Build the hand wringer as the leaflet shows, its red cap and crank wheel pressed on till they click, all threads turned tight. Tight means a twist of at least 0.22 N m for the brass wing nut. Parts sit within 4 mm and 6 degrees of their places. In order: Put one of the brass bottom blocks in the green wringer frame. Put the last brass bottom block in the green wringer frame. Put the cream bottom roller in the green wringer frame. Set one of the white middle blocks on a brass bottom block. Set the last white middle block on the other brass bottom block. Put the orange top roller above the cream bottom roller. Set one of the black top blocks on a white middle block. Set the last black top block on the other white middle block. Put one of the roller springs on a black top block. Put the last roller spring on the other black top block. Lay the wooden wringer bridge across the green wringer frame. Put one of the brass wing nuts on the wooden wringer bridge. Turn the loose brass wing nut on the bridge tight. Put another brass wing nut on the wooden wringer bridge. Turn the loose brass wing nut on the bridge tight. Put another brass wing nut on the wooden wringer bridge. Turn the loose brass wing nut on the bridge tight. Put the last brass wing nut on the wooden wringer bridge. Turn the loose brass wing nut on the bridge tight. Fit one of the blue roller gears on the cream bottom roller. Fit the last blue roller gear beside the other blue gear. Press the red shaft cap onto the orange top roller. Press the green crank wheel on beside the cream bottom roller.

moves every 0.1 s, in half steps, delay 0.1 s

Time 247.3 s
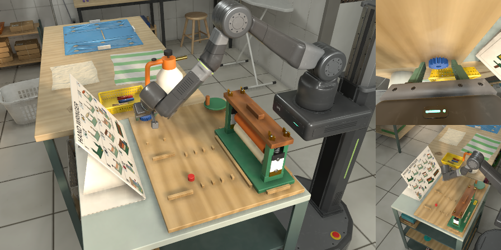C535 R452678523475577559408500461064e533572498

R503498501500500500460
hold
R503498501500500500460
R502498499500500500490
R502494499500500500490
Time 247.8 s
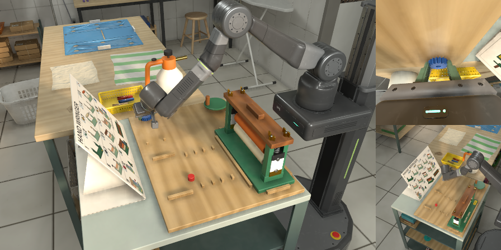C535 R452678523475577559408500461041e533572498

R503474501500500500490
R509454499497500499500
R533450497485500495500
R554460494472502488500
R567470491466502485500
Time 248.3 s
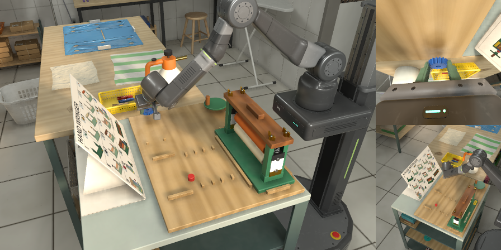C535 R457670522477581553408500461041e537565499

R568478490465502484500
R571480491466502485500
R570480489466502485500
R572478488465502484500
R570476489463502485500
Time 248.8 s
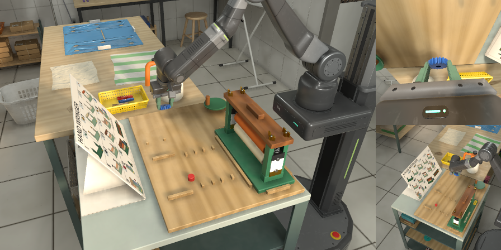C535 R475664519490596524407500462041e549548506

R570476489463502485500
R570476489465502484500
R570476489465502484500
R570474489466502485500
R571474491464502486500
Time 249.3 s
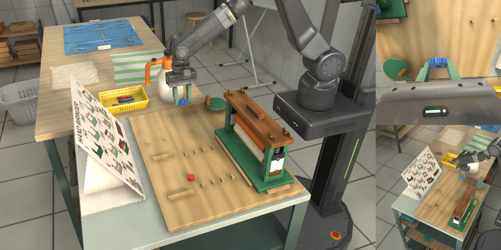C535 R493658516503600491407500464041e559537515

R571474491463500485500
R570474489463500485500
R570472489465502484500
R571470491466502485500
R571470491464502486500
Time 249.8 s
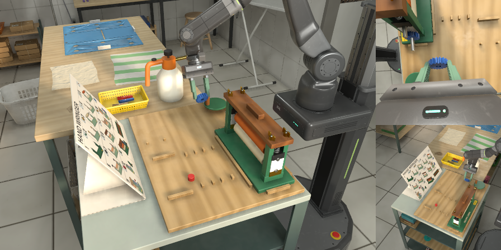C535 R512651513515590459406500466041e566531524

R570470489463500485500
R568472490463500485500
R567472491466502485500
R561476490470502488500
R545496483480500493500
